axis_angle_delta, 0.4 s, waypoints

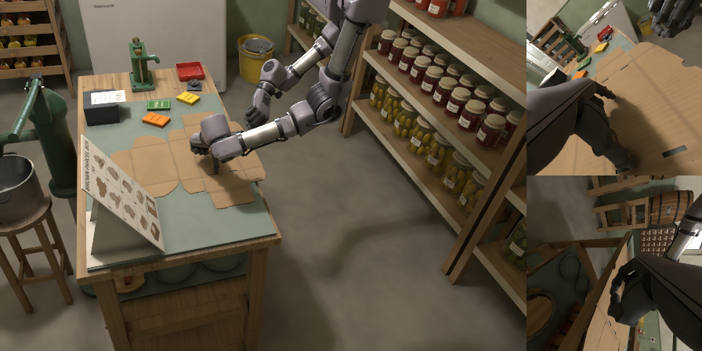R 213 -100 839, 71 0 -71, -1 100 0, 0, tips 15 39 108, 21 50 110, 5 44 69, -12 41 61, -27 39 55. L 373 27 825, 0 0 -100, -13 99 0, 73, tips 16 13 122, 26 -106 124, 5 -43 75, -11 -40 66, -27 -38 60. Base. Camera 589 1114 1726, -26 -71 -66, -95 30 6

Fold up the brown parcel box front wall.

right position: -0.1 -0.1 0.0; rotation: -0.96 0.29 -0.05 0.1; thumb: 0.1 0.3 -0.1; index: 0.0 -0.3 -0.1; middle: 0.0 0.0 0.0; ring: 0.0 0.0 0.1; little: 0.0 0.0 0.0
left position: -0.3 0.0 -1.5; rotation: 0.01 -0.86 -0.52 0.4; gripper: 5.8; thumb: -0.5 -0.6 0.1; index: -0.2 1.4 0.3; middle: 0.0 0.0 0.0; ring: 0.0 0.0 0.0; little: 0.0 0.0 0.0
base: 0.0 0.0 0.0
